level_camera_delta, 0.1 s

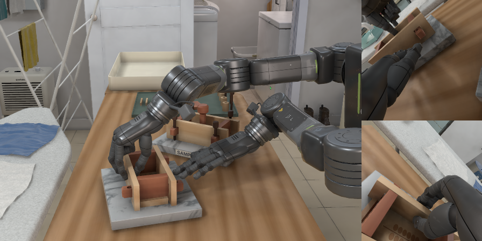R -114 440 853, -11 99 -3, -95 -11 -30, 7, tips 15 35 124, 23 57 126, 6 57 125, -10 43 56, -22 42 50. L 83 498 916, -22 97 -6, 94 22 24, 29, tips 55 -104 74, 26 -141 101, 4 -155 100, -17 -145 97, -40 -123 85. Base. Camera 506, 0 35 94, 100 0 0

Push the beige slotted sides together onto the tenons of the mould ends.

R500500500500500500501t500499500i500501500m500501500r500500500l501499500 L500500501500500500501i500497496m500500500r500500500l500500501
